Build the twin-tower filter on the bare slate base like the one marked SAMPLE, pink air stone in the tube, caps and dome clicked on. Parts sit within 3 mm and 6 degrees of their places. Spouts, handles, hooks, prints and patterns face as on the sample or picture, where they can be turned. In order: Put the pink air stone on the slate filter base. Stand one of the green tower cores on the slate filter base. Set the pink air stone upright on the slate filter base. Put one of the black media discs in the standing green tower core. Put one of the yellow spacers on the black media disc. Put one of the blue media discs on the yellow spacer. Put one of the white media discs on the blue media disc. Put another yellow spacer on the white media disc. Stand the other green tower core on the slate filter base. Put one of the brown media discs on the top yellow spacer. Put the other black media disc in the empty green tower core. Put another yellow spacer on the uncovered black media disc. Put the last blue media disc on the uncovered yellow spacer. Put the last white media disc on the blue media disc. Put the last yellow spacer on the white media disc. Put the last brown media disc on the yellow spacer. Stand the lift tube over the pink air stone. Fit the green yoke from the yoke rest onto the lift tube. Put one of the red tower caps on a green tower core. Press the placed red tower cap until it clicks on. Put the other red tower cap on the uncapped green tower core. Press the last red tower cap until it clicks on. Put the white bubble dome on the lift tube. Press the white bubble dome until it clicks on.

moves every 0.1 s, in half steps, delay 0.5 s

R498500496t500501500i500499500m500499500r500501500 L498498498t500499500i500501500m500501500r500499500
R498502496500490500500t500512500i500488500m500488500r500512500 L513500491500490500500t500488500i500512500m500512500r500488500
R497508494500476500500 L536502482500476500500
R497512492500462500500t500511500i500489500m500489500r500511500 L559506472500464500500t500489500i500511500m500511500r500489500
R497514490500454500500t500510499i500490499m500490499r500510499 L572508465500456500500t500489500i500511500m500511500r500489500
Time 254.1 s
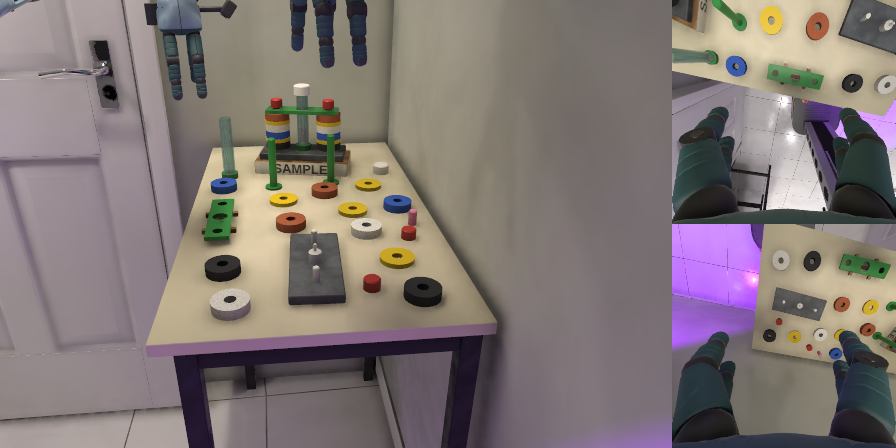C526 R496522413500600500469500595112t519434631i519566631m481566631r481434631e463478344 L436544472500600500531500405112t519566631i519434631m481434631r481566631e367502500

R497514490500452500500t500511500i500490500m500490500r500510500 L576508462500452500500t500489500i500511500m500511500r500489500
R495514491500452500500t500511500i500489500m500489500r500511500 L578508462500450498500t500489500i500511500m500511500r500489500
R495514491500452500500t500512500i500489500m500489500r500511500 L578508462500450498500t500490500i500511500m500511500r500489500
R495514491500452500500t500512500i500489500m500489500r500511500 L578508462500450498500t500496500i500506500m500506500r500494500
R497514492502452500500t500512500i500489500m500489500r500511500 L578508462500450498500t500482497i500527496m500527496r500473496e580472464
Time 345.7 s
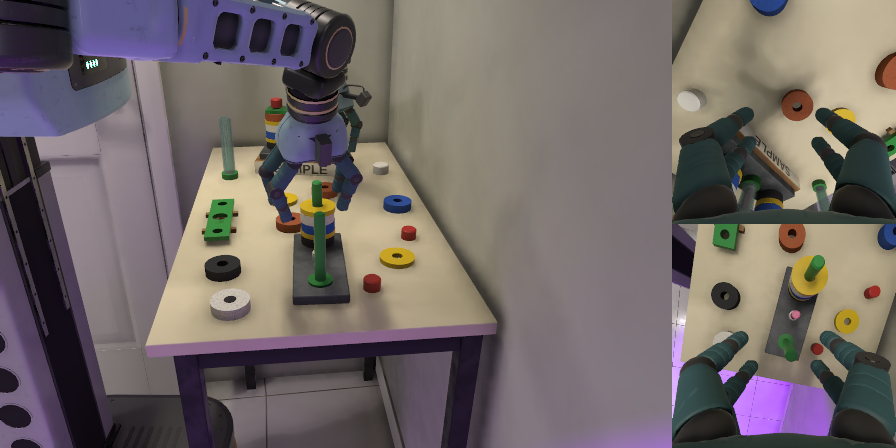C526 R487569416493595531594495535091t519446631i519554631m481550632r481451632e445504339 L495586505500600500429500430063t519540631i519461631m481460631r481540631e445516561

R402580498515492512500
R434604497513492511500
R466610498511494509500
R484596498508494505500
R494562499
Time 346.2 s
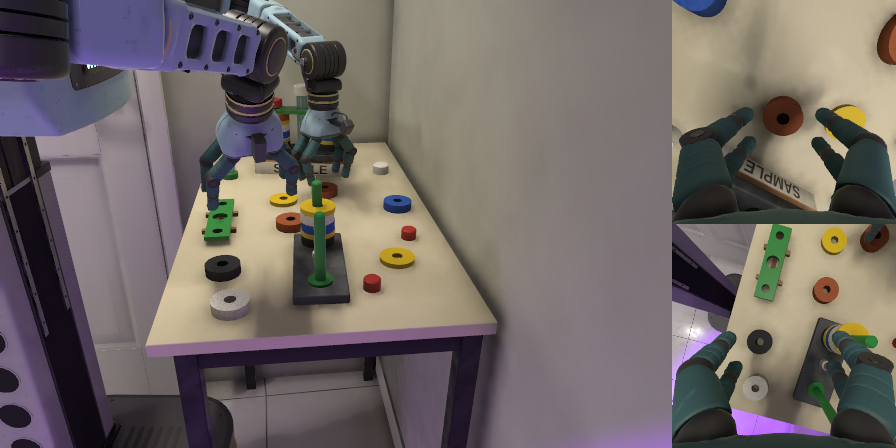C526 R462574427486591539592497540100t519442631i519558631m481558631r481443631e442507336 L492595502500600500417500445063t519540631i519461631m481460631r481540631e446519559

hold
R498508498500500500500 L496498500
hold
R498500500
hold
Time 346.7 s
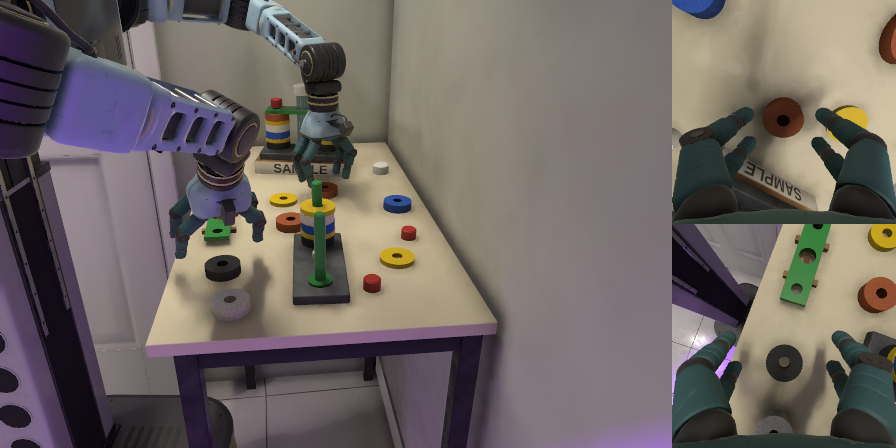C526 R454594427478587545590500544100t519442631i519558631m481558631r481442631e442516336 L492596502501600500417500445063t519540631i519461631m481460631r481540631e446519559

hold
hold
R498498502 L498500502
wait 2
R498500502
hold
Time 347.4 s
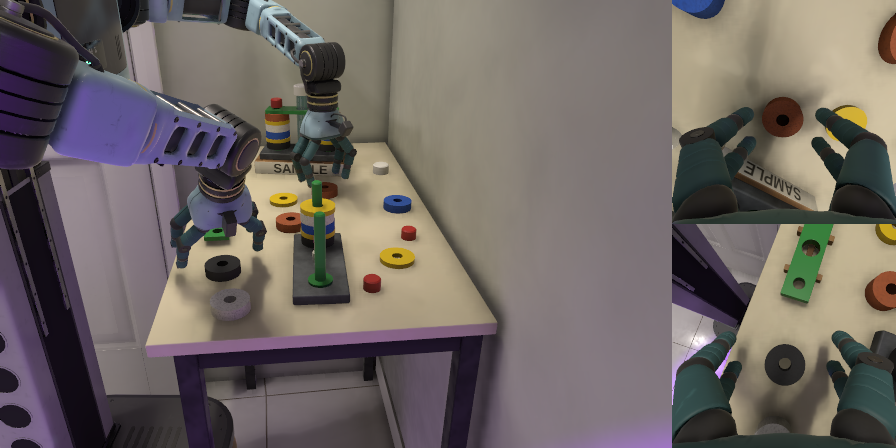C526 R453595427478587545590500544100t519442631i519558631m481558631r481442631e442517336 L492595502501600500417500445063t519540631i519461631m481460631r481540631e446519559

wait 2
R498518500t500512500i500489500m500487500r500512500
R498534498
R498536498t500511500i500489500m500488500r500511500
R498522498t500511500i500489500m500488500r500511500
Rt500512500i500489500m500488500r500511500
R498502500t500511500i500489500m500488500r500511500
Rt500511500i500489500m500488500r500511500
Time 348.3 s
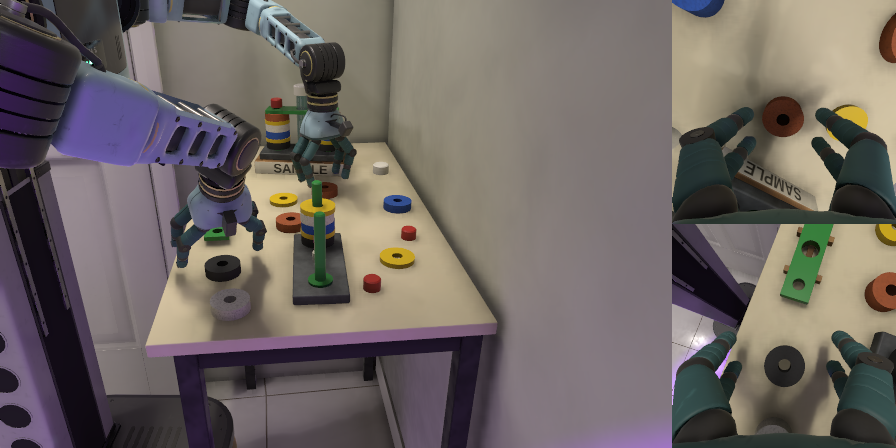C526 R453596427478587545590500544090t519448631i519554632m481553631r481447631e443518336 L492596502501600500417500445063t519540631i519461631m481460631r481540631e446519559

Rt500512500i500489500m500488500r500512500
Rt500512500i500488500m500488500r500512500
R498496500t500506500i500488500m500501500r500499500e504494502
R498476500t500505499i500494499r500499499e498484496
R498450500500502500500t500502500i500494499e491478491
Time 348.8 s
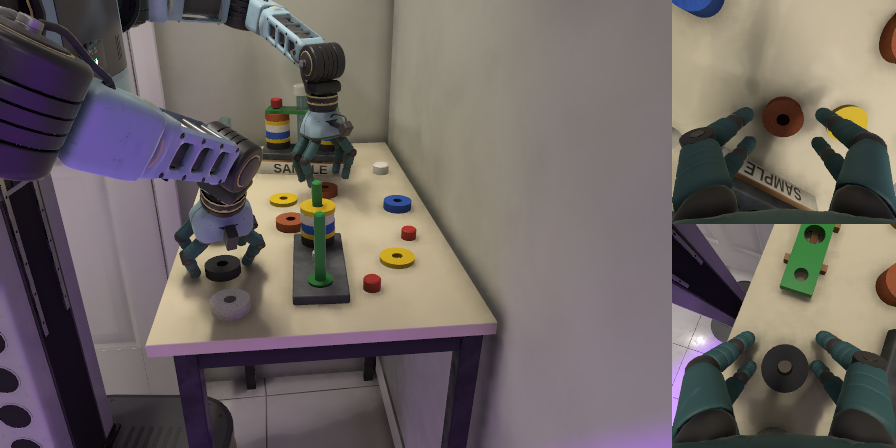C526 R453600427478587545590500544057t519465631i519538632m481536631r481462631e443519337 L492596502501600500417500445063t519540631i519461631m481460631r481540631e446519559

R504416498500506500500t500504499i500496499m500492499r500508499e482466484
R513394495500512500500t500507498i500491497m500486497r500514498e474460477
R531388489500516500500t500511496i500485495m500480495r500520496e468460476
R552392481500522500500t500498500i500500501m500497500r500503500e472464483
R575404476500524502500t500495502m500499502r500503501e479468486
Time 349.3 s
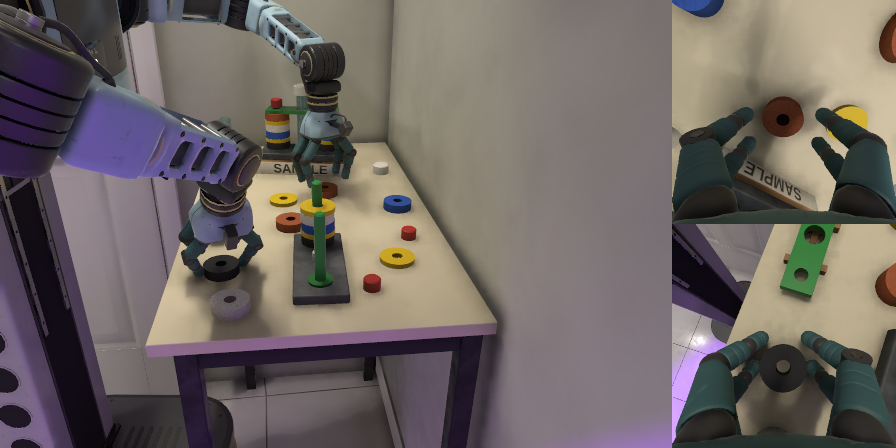C526 R454599427478587545590500544031t519477631i519524631m481533632r481465632e443517336 L492596502501600500417500445063t519540631i519461631m481460631r481540631e446519559

R592416472500526502500
R604428469502526500500
R608438465502526500500
R613452464500526498500i500501500
R611468464500526498500
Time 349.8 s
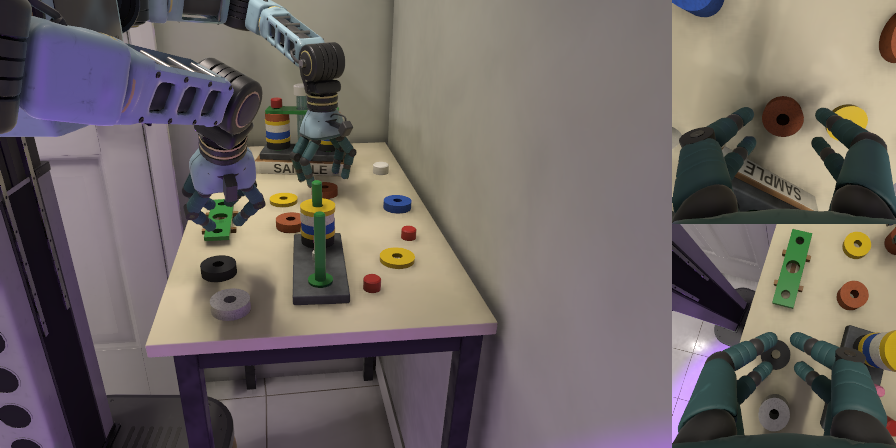C526 R460577425484587547594499534015t519484629i519515629m481519629r481479629e437509332 L492596502501600500417500445063t519540631i519461631m481460631r481540631e446519559

R587498473500522498500
R558524482500516500500e521502514
R527530491498510500500
hold
R500506498
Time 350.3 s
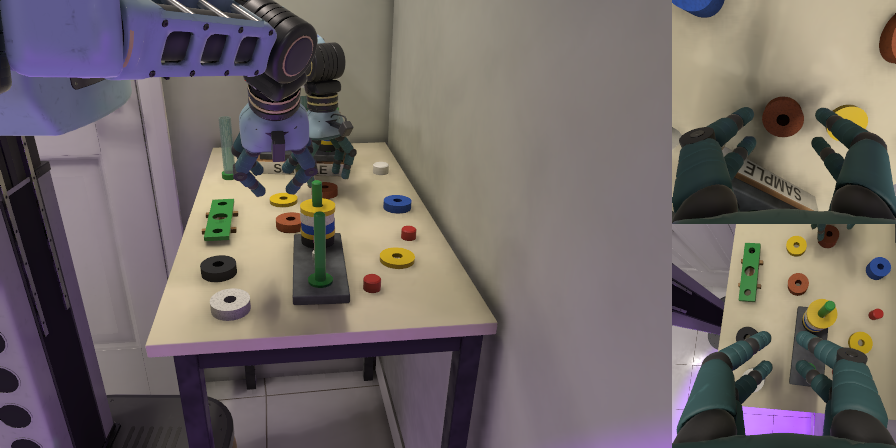C526 R482564418492587549599500516025t519479631i519521631m481521631r481479631e438507333 L492596502501600500417500445063t519540631i519461631m481460631r481540631e446519559

hold
hold
R473492507500494498500t500494500i500506500m500505500r500494500 L500524500t500494500i500505500m500505500r500495500
R446488516500488498500t500482500i500518500m500517500r500483500 L500546500500500502500
R411494527500482500500t500471500i500529500m500529500r500471500 L498546502i500505500m500505500r500495500
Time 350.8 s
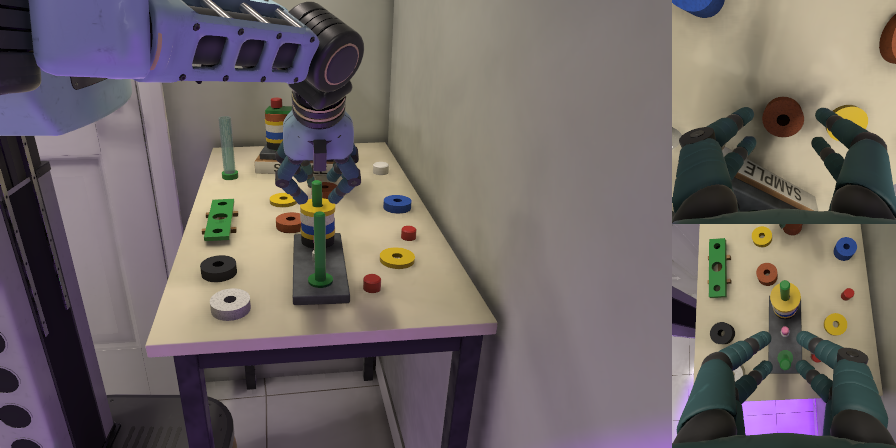C526 R492567415496587550600501507025t519479631i519521631m481521631r481479631e440507334 L492596502501600500417500445063t519540631i519461631m481460631r481540631e446519559

R388508534500478500500t500469500i500532500m500532500r500468500 L496530502t500495500i500505500m500505500r500495500
R373524537502474502500m500524499 Lt500495500i500505500m500505500r500495500
R369534538502474500500e485508492 Lt500495500i500505500m500505500r500495500
R376550535500474502500 Lt500495500i500505500m500505500r500495500
R386566534500474502500 Lt500496500i500505500m500505500r500495500
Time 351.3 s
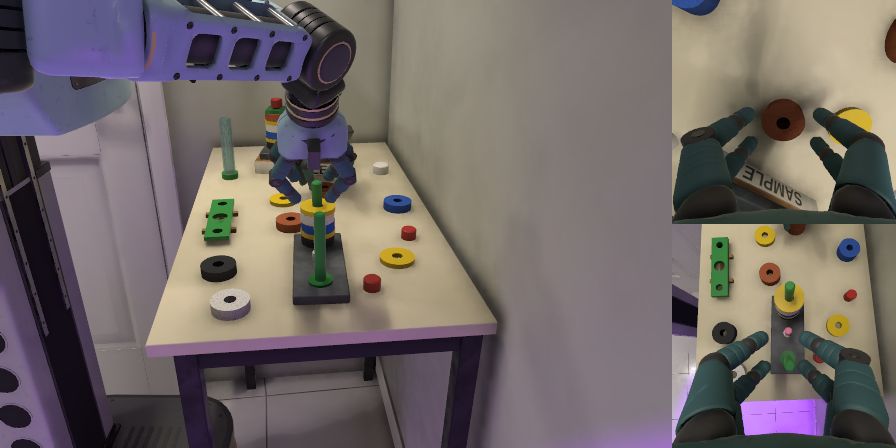C526 R488566416495587549599499510045t519469632i519530632m481529632r481470631e438507333 L492600502500600500417500445055t519535631i519464631m481463631r481537631e447521558

R411590527500472502500 Lt500496500i500505500m500505500r500495500
R438606517502474500500 L500496500t500496500i500504500m500505500r500495500
R467606509502478500500 L499478494t500496500i500499500m500505500r500501500
R484590502500484500500 L500454484t500501500m500505500r500501500e506478497
R494558499 L497434457t500499500i500504499m500503499r500496499
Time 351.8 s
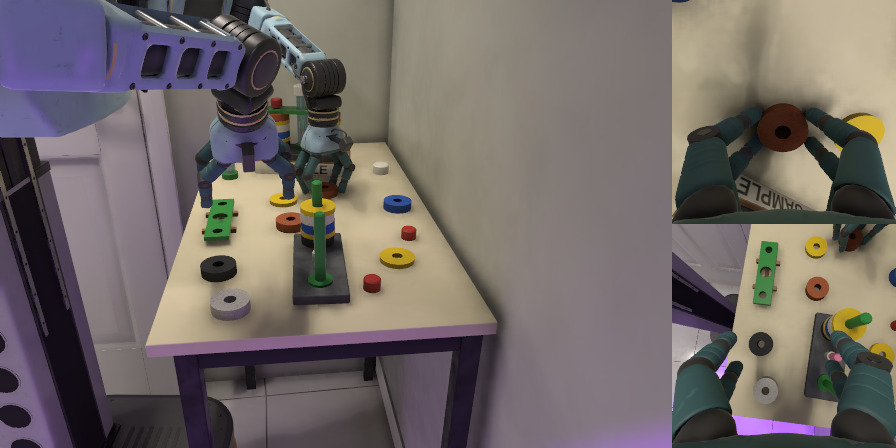C526 R462573424487587548596499527098t519443631i519557632m481557631r481443631e435509331 L492603502500600500417500445042t519529631i519470631m481470631r481531631e447523558

R496528500 L496424429t500495499i500510498m500508498r500490498
L494422405t500491498i500513497m500510497r500486497
L495424393i500513497m500512497r500486497
L496428387t500492498i500513497
L496432387i500514497m500513496
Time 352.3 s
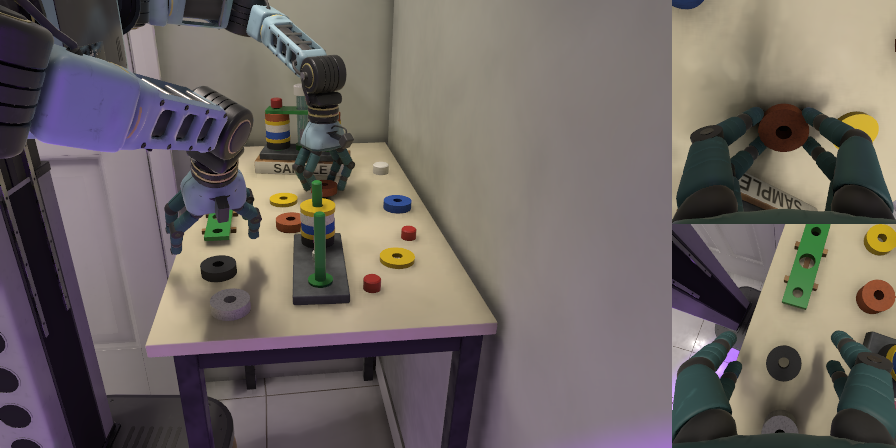C526 R452593427479586546590500543099t519442631i519557632m481558631r481442631e441516335 L492598500500600500417500445039t519526631i519471631m481475631r481529631e447520558

L496432387
L494432387
L494432385
L494436385e537472399
L494444383e529472399
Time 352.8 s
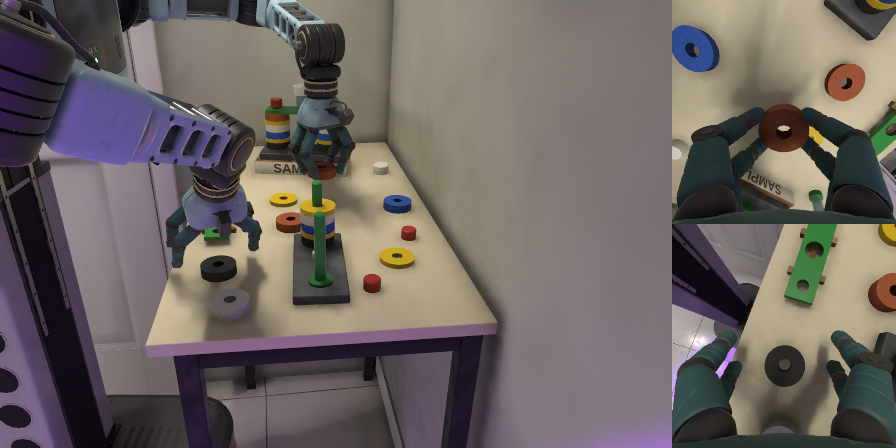C526 R452595427478587545590500543099t519442631i519557632m481558631r481442631e442516335 L492583480500600500417500445035t519524631i519473631m481476631r481527631e458516546

Re500502500 L494458385
L496490409
L496518439
L497528472
hold
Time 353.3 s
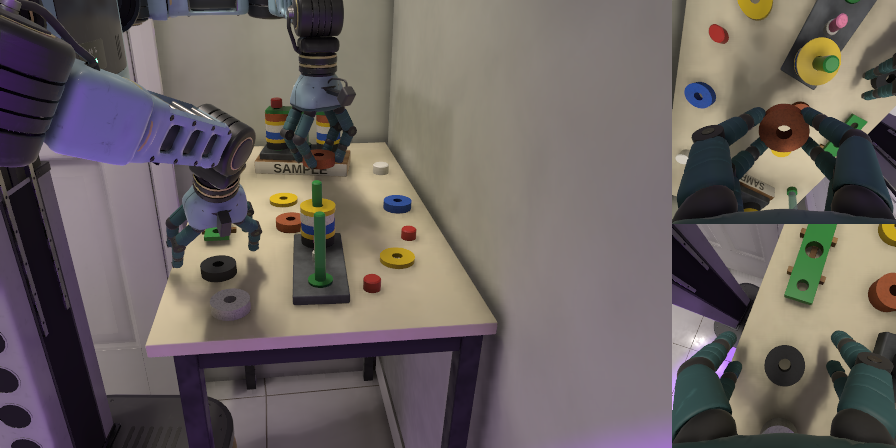C526 R452595427479587545590500543099t519442631i519557632m481558631r481442631e442517335 L491569456499600500417500445035t519524631i519473631m481476631r481527631e467510526

L498504500498498498500
hold
hold
hold
L502508504
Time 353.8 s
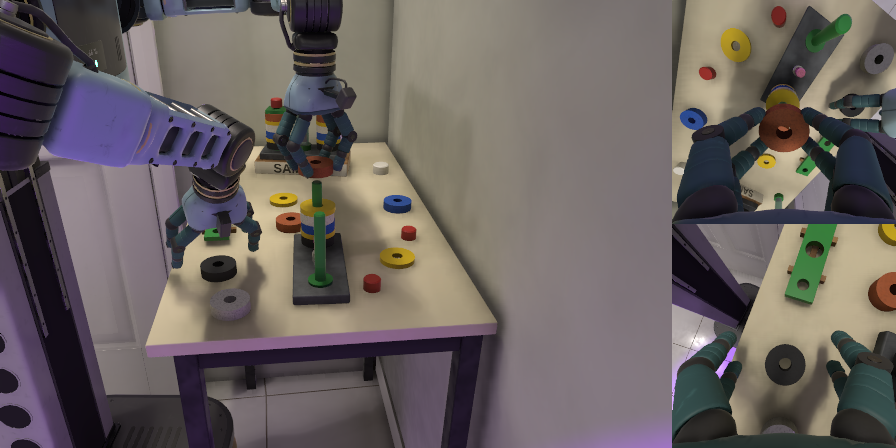C526 R452595426479587545590500543099t519442631i519557632m481558631r481442631e442517335 L491569440499600500417500445035t519524631i519473631m481476631r481527631e469510513

L503516506
L501526506
L500532504
L498544502
L498552500
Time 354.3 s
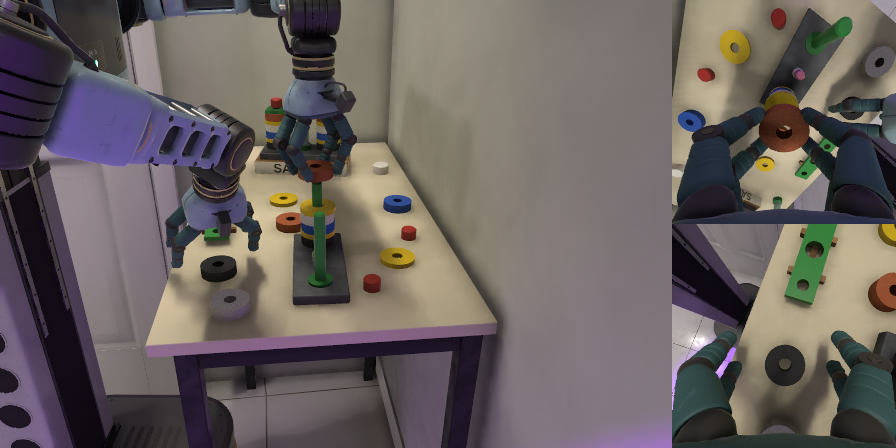C526 R452595426479587545590500543099t519442631i519557632m481558631r481442631e442517335 L491569440500600500417500444035t519524631i519473631m481476631r481527631e469510514

L498548502t499494499i500511498m500509498r500489498
L498536502t499495499i500509498m500507498r500491498
L498518502
L498508502
hold
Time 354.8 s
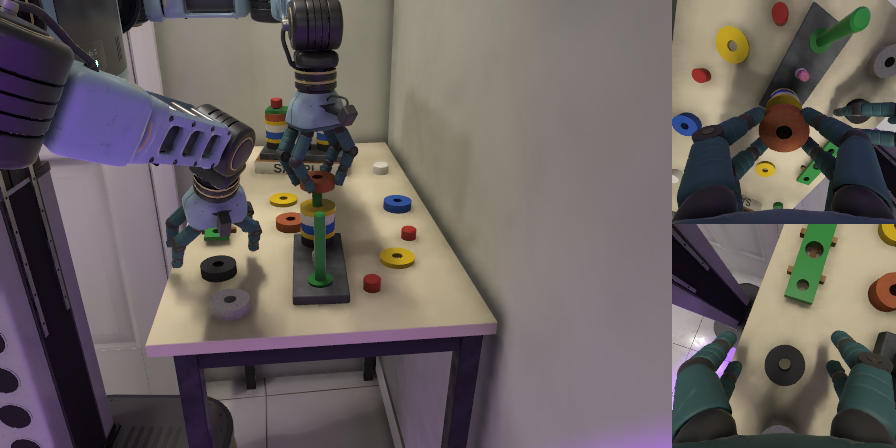C526 R452595427479587545590500543099t519442631i519557632m481558631r481442631e442517335 L491576440500600500417500444035t519524631i519473631m481476631r481527631e469514513

hold
R498518500t500511500i500489500m500488500r500512500 Lt500497499i500505499m500504499r500496499
R498534500 L498498502t500501500i500501500m500501500r500501500
R498536500t500511500i500490500m500488500r500512500 Lt500502500i500498500m500498500r500502500
R500524502t500511500i500490500m500489500r500511500 L498492502t500504500i500496500m500496500r500504500
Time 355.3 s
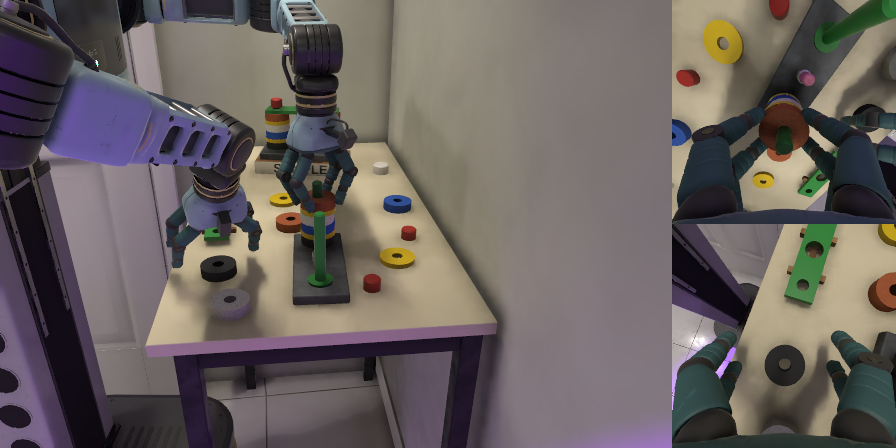C526 R452595426479587545590500543099t519442631i519557632m481558631r481442631e442517335 L491582440500600500417500444035t518525631i519473631m481475631r481527631e469516513

R500510502500500500500t500511500i500490500m500488500r500512500 L498468502t500511500i500489500m500488500r500510500
R498502502t500511500i500490500m500488500r500512500 L500436504t500524500i500476500m500475500r500523500
Rt500511500i500490500m500488500r500512500 L507410513494490497500t500529500i500472500m500470500r500527500
Rt500512500i500489500m500488500r500512500 L520404524491478493500t500521500i500479500m500477500
Rt500512500i500489500m500488500r500512500 L539430548485468488500
Rt500506500i500488500m500500499r500500499 L557466570483462486500
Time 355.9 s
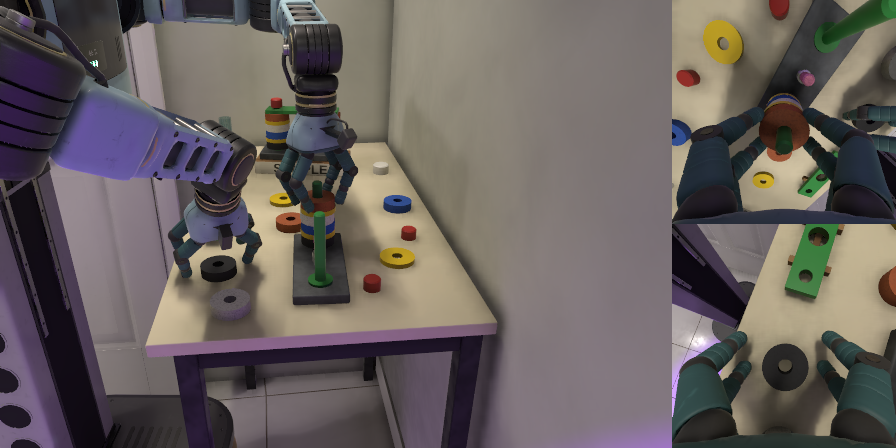C526 R452600426478587545590500543071t519457632i519545632m481543631r481457631e443519336 L491581440500600500417500444041t518528631i519470631m481473631r481530631e469515513

Rt500506499i500494499m500501499r500499499 L567504584484458484500
R500496502i500493499m500501499 L571528586484458482500
R498478502m500495499r500505499 L571540586486458480500
R500452500500502500500t500505499i500491498m500489499r500511499 L569546584486458478500
R513422495500510500500t500508497i500487496m500483497r500517497e480468484 L569546584488456479500
